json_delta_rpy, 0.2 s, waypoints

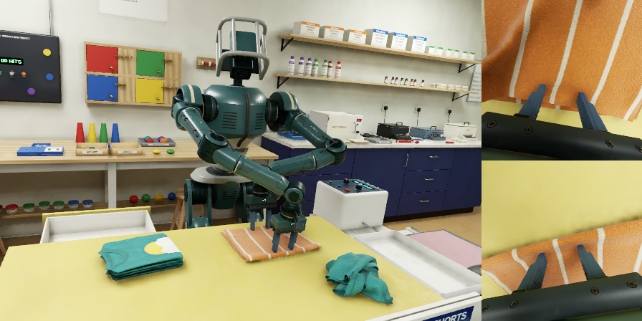R 484 25 822, -15 0 -99, 3 -100 -1, 53. L 314 21 822, 15 0 -99, 2 -100 0, 54. Base. Camera 1398 -563 1368, -89 39 -23, 39 92 8

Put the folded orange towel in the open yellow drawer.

{"right": {"position": {"x": 0.1, "y": 0.0, "z": -0.3}, "rotation": {"roll": 0.0, "pitch": -0.1, "yaw": 0.0}}, "left": {"position": {"x": -0.1, "y": 0.0, "z": -0.1}, "grip": 0.46}}
